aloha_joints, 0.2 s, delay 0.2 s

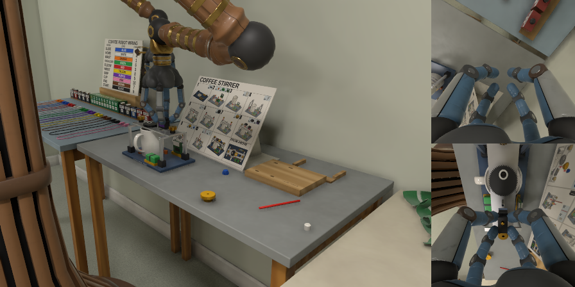R joints 45 52 -113 128 47 -97 134, 399 -39 162, 0 1 -100, 70 -71 -1, 29, tips 0 -26 178, 23 0 178, 1 23 178, -24 -1 178. L joints 49 97 -125 104 88 -55 -53, 637 312 207, 0 1 -100, 28 96 1, 32, tips 0 26 179, 25 0 179, 0 -26 179, -25 0 178. Torso joints 525. Base. Camera -281 -1000 452, 66 68 -31, 72 -69 1
[0.852, 1.689, -2.176, 1.817, 1.537, -0.963, -0.919, 0.16, 0.000, 0.026, 0.179, 0.025, 0.000, 0.179, 0.000, -0.026, 0.179, -0.025, 0.000, 0.178, 0.778, 0.914, -1.967, 2.240, 0.824, -1.699, 2.335, 0.15, 0.000, -0.026, 0.178, 0.023, 0.000, 0.178, 0.001, 0.023, 0.178, -0.024, -0.001, 0.178, 0.525, 0.000, 0.000, 0.000]

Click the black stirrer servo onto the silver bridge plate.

[0.852, 1.689, -2.176, 1.816, 1.537, -0.963, -0.920, 0.16, 0.000, 0.026, 0.179, 0.026, 0.000, 0.179, 0.000, -0.026, 0.179, -0.026, 0.000, 0.179, 0.823, 0.905, -1.995, 2.237, 0.802, -1.651, 2.319, 0.07, 0.000, -0.022, 0.176, 0.016, -0.004, 0.174, -0.004, 0.016, 0.175, -0.016, 0.004, 0.174, 0.525, 0.000, 0.000, 0.000]
